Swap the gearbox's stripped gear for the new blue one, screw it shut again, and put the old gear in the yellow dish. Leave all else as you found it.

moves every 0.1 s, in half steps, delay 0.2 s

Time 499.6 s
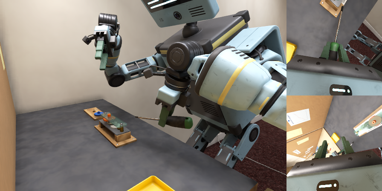C515 R463511405497569428503572569046e459534491 L512555380480594528549485586026e579535322

L469484503507466486500
L469486503506466487500
L468486505506466487500
L468484505507466486500
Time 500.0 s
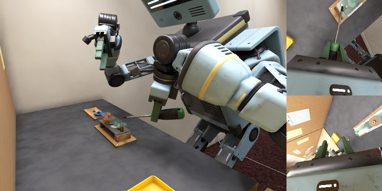C515 R463511405497569428503572569046e459534491 L505551381483594528523476594026e569534324

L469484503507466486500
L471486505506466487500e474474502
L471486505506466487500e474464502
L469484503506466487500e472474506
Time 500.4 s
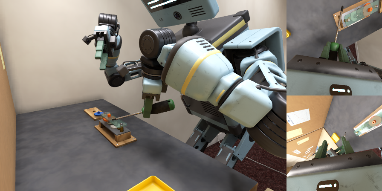C515 R463511405497569428503572569046e459534491 L498548382486595529494470595026e561532326

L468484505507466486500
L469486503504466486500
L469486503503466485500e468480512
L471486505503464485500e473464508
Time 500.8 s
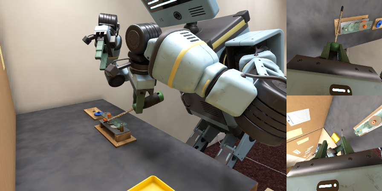C515 R463511405497569428503572569046e459534491 L491545382489595530466468589013e554527328

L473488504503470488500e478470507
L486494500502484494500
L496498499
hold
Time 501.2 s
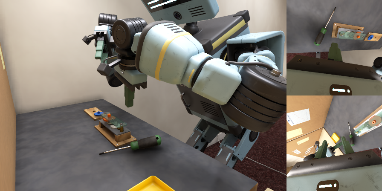C515 R463511405497569428503572569046e459534491 L486542383492595530446471579000e550522329

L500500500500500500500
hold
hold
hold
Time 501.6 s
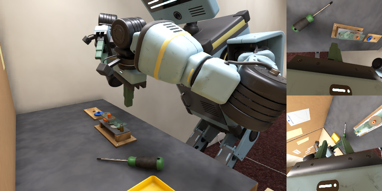C515 R463511405497569428503572569046e459534491 L486542383492595530446471579000e550522329

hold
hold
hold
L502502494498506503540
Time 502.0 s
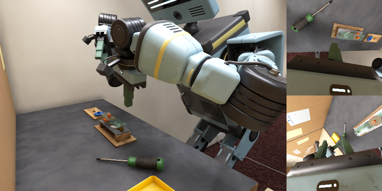C515 R463511405497569428503572569046e459534491 L486542383492595530446471579000e550522329

L504506486493514507540
L507510478491520511540
L508512474488524514539
L507512471487526516500
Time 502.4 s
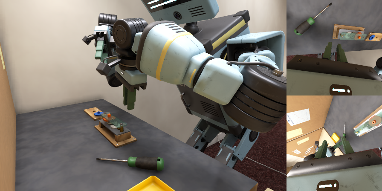C515 R463511405497569428503572569046e459534491 L486543381490596527453472583025e551522329

L507512471485526516500
L507512471485528516500
L508512469487528516500
L508512469487528516500
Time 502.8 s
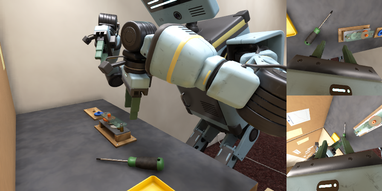C515 R463511405497569428503572569046e459534491 L488546374482597518477478595056e558523325

L507512471485528516500
L507514471486528514500
L506516473487528516500
L504522472487526516500
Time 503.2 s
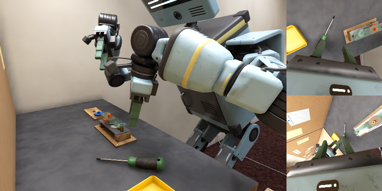C515 R463511405497569428503572569046e459534491 L490549368475596513497486599056e564524323

L503528473487526516500
L504540479488522514500
L503548485492516509500
L498544492497508505500
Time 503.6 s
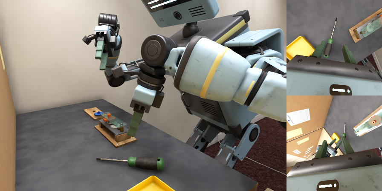C515 R463511405497569428503572569046e459534491 L491555361465593509520498598056e575527321

L497534498499502502500
L500522500
L500510500500500500500
L500504500
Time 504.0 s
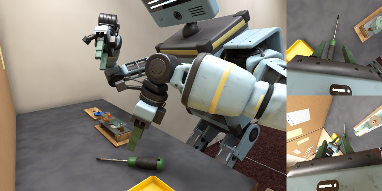C515 R463511405497569428503572569046e459534491 L491563360464593509524500597056e577530321

hold
hold
hold
L496518499
L493538500500498500500
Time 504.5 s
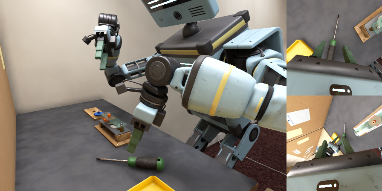C515 R463511405497569428503572569046e459534491 L491564360464593509524500597056e578530321

L492550502
L492550502e501512503
L496544499
L498532499
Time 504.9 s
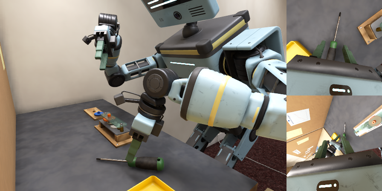C515 R463511405497569428503572569046e459534491 L489574361464593509523500597056e577533322

L500518500
L502506501
hold
L500500500
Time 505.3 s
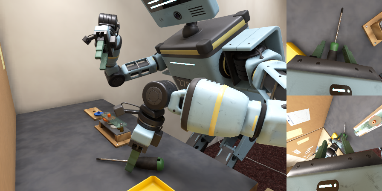C515 R463511405497569428503572569046e459534491 L489578360464593509523500597056e578535322

hold
L500504500
L500508500
L500510500
L500510500
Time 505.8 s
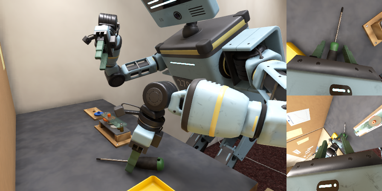C515 R463511405497569428503572569046e459534491 L489579360464593509523500597056e578535322

L500500500
hold
hold
hold
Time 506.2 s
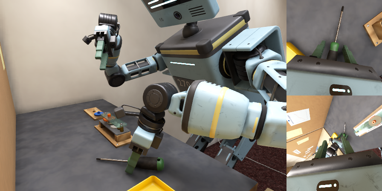C515 R463511405497569428503572569046e459534491 L489580360464593509523500597056e578535322

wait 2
L500500500500500500460
L500500500500500500460
L500500500500500500460
L500500500500500500460
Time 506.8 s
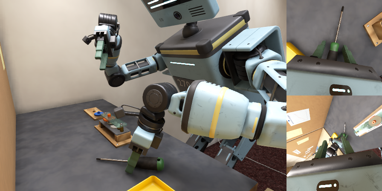C515 R463511405497569428503572569046e459534491 L489580360464593508523500597047e578535322

hold
hold
hold
L500486500
L500464500
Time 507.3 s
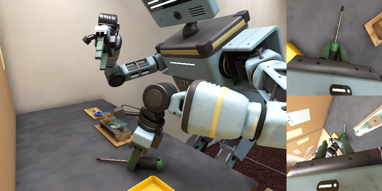C515 R463511405497569428503572569046e459534491 L489580360464593509523500597026e578535322

L499440502501496498500
L497424505504492498500
L492424509506484494500
L485434512511476491500
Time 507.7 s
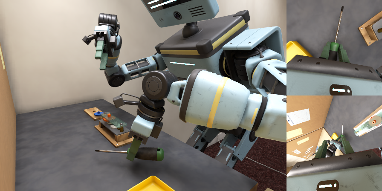C515 R463511405497569428503572569046e459534491 L489568361464593509520499598026e576532322

L483448515512472489500
L483460515513470487500
L483468515513468487500
L483476515512468489500
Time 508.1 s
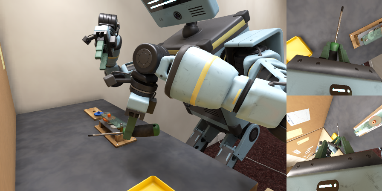C515 R463511405497569428503572569046e459534491 L485556364470595511499489599026e566528323

L483480518512470489500
L483480518514470490500
L482482517514470490500
L482482517512468489500
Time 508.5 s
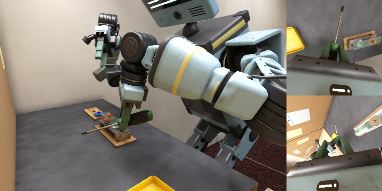C515 R463511405497569428503572569046e459534491 L481551368476596514475480595026e558527326

L483482518512468489500
L483482518512470489500e473486511
L483482515511470488500
L483482515509470487500
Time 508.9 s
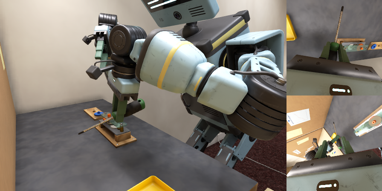C515 R463511405497569428503572569046e459534491 L478547371479596517454475585026e553526328

L482482517509468487500
L483482518509468487500e474480514
L483482518509470487500e478470512
L483482518508470484500e477470513
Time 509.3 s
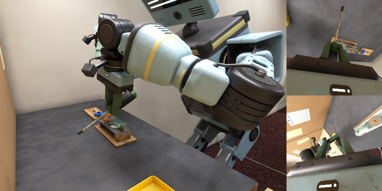C515 R463511405497569428503572569046e459534491 L474543375485597520432475569026e546523332

L483482515508468484500e476472515
L483482515507468486500e478468514
L482480517507470486500e480470516
L483482518505470484500
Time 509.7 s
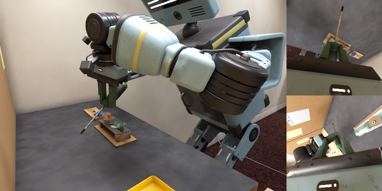C515 R463511405497569428503572569046e459534491 L470539379492597524413481546026e539514335

L483482518506470484500
L482480517507468486500
L485482516507470486500e481482518
L486484514506472487500e486470514
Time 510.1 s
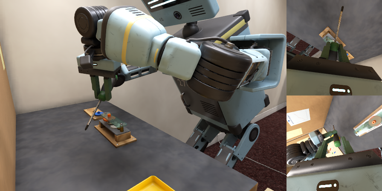C515 R463511405497569428503572569046e459534491 L466535383498596528403491523026e534510340

L487486513505476489500e489474512
L492488509503484492500e491486511
L496494507503492495500e493494507
L496498502501496498500
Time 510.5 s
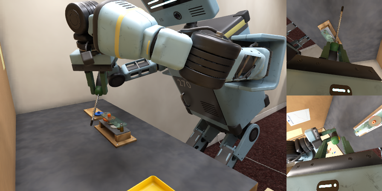C515 R463511405497569428503572569046e459534491 L463532385500595531400498507026e532506342

hold
L500498500500500500500
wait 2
R501502498
R506510487
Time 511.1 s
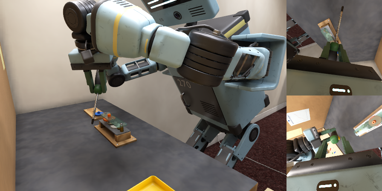C515 R463511405497569428503572569046e459534491 L463531386501595532400500504026e531505344

R512522474497500501500
R508530467
R503532466499500502500
R499532466 L500500500
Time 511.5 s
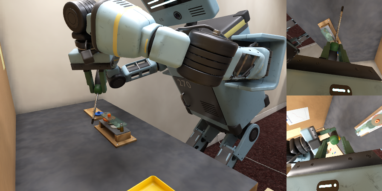C515 R464515400497569427503573569046e460536489 L463531386501595532400500504026e531505344

R499532466
R498530470
R499524476
R500514486
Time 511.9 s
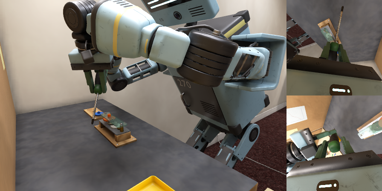C515 R464522393497569427503573569046e462539487 L463531386501595532400500504026e531505343

R501504496
hold
hold
R500500500500500500460
R500500500500500500460
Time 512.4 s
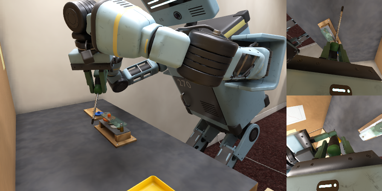C515 R464524391496568427503573568046e463540486 L463531386501595532400500504026e531505343

R500500500500500500460
hold
hold
hold
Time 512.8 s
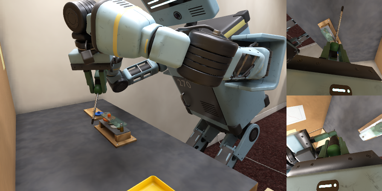C515 R464524391496568427503573568029e463540486 L463531386501595532400500504026e531505343

hold
hold
L500500500500500500524
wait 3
L501488496
L501464488
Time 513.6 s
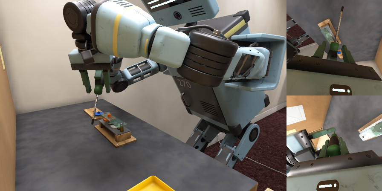C515 R464524391496569427503573569029e463540486 L463531386501595532400500504050e531505343

L503446478501504503500
Re500500500 L507438468500510507500e515452496
R503496502504502498500 L513450463499518512500e520460487
R512492508509506497500 L518470462499526516500e530486477
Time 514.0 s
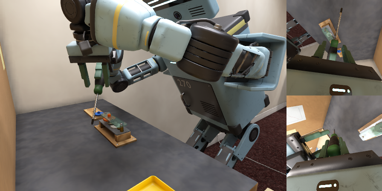C515 R464524391496569427503573569029e463540486 L463523382500595532400498506050e532498343

R518490512518510495500 L522490464500530519500
R526486515524516492500 L520496466500532522500
R529484517528518490500e493436478 L520504470500532522500
R528484516530518491500e488420489 L520506473498530521500
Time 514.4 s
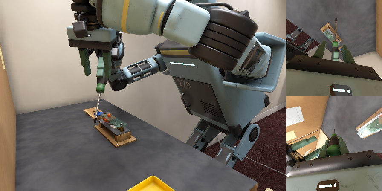C515 R467522393495576435510565575029e463534482 L467517374494595532405485526050e539498337

R525486517530520491500e491416492 L522508478498530521500
R524488514528520490500e497418491 L524508482497532522500
R523490513528518490500e502422489 L526512486496532521500
R521492512528518490500e507424490 L525516490496530521500
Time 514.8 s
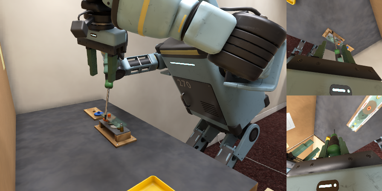C515 R473519396492589455526546585029e461516479 L472518369486593533417471548050e547502331

R520496513531520489500e513430484 L524518497496530521500
R518498512531520489500e515434484 L524522499494530520500
R513504506528518490500e520440480 L526524500494530520500
R507514497527518492500e524458475 L526524505495530523500
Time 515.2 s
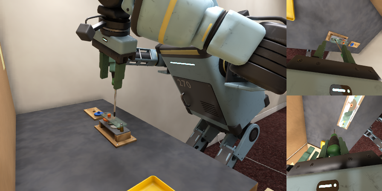C515 R477518399495597478542523588029e464500476 L477522367479592534437461567050e556507326

R501522491523516494500e524472471 L526526508495530523500
R499520487516512494500e520484473 L526526508493530522500
R498514489509506497500e514494483 L528528509493530522500e537532488
R499506494503502499500e507496490 L528526509493530522500
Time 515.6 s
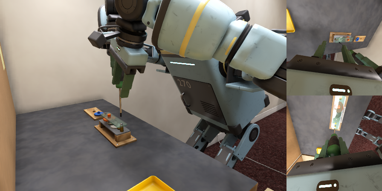C515 R479521399498600496553504585029e468494472 L482527368472590535458456580050e563511323

L528528509491528521500
L527526510491528521500
L527526510490528522500
L526526508487528523500
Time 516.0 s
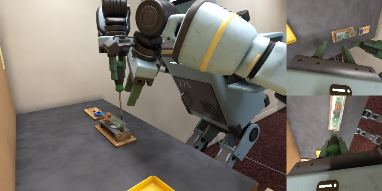C515 R478523397500600500556500583029e469493470 L489534370464586536488458590050e574518320

R500500500 L527528506487528523500
L526526508488528521500
L528526509486526522500
L528526509486526522500
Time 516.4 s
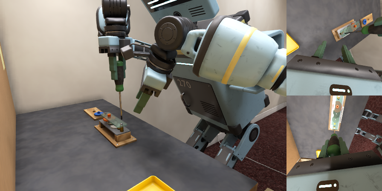C515 R478523397500600500556500583029e469493470 L495540372457583536515467593050e585521319

L528526509486526522500
L526526508486526522500
L526526508486526522500
L525524509488526521500
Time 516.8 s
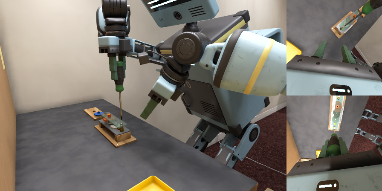C515 R478523397500600500555500583029e469493470 L501545374451579536538482591050e596521319

L522520507491522518500
L516514506492514512500
L509508504496508507500
L504506501498504503500
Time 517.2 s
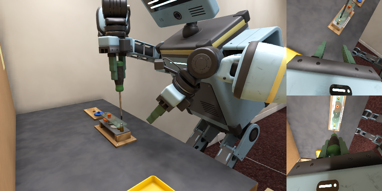C515 R478523397500600500555500583029e469493470 L506550375446575538555497583050e605520320

hold
hold
hold
hold
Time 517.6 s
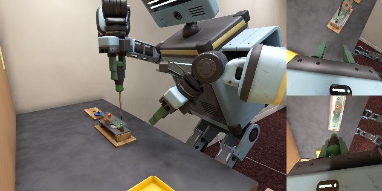C515 R478523397500600500556500583029e469493470 L507551376445574538557500582050e606520320

R499502502
R498506503e498492503
R496508502e497492508
R499508502e498490506
R500510500e499490504
R500508500e499492504
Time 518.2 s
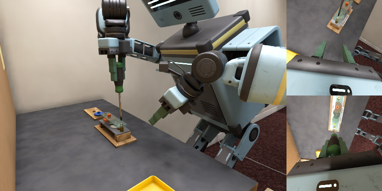C515 R478525398500600500555500583029e469492471 L507551376445574538557500582050e606520320

R500508500e500494500
R500508500e499494504
R500508500e499494504
R500508500
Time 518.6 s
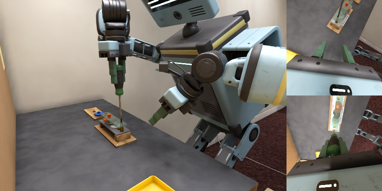C515 R478527398500600500556500583029e469491472 L507551376445574538557500582050e606520320

R500510500
R500500500
hold
hold
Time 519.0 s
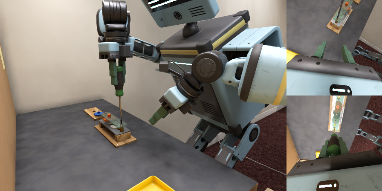C515 R478527398500600500556500583029e469490472 L507551376445574538557500582050e606520320

hold
hold
hold
R499504502
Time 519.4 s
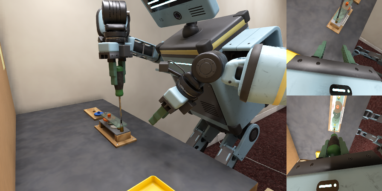C515 R478527398500600500556500583029e469490472 L507551376445574538557500582050e606520320

R501508498502492501500
R501508498502456501500
R499508502500416500500e498498503
R497508501501398498500e499494504
R497508501501394498500
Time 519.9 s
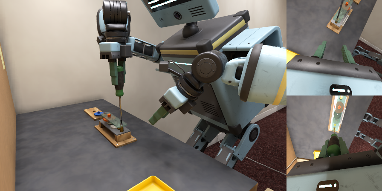C515 R478527397499600500543500590029e469490472 L507551376445574538557500582050e606520320

R502508501502394501500
R502508501502394501500
R500508500503394499500e502500497
R499506502503394499500e503492499
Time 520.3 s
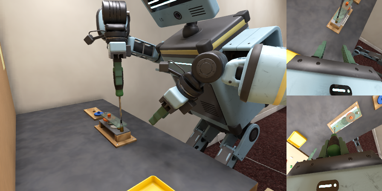C515 R478527397499600499458501591029e468491472 L507551375445574538557500582050e606520320

R501506503502396501500
R499506504502394501500
R496506502503394499500
R497506501504394501500e504498498
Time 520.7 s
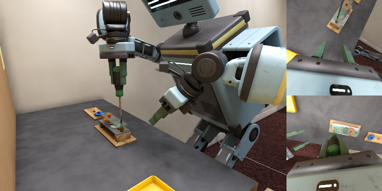C515 R478527397500600498406501533029e468491473 L507551376445574538557500582050e606520320

R499506502503394502500e504488501
R499506502503396502500
R495506504502396501500
R495506504502394501500
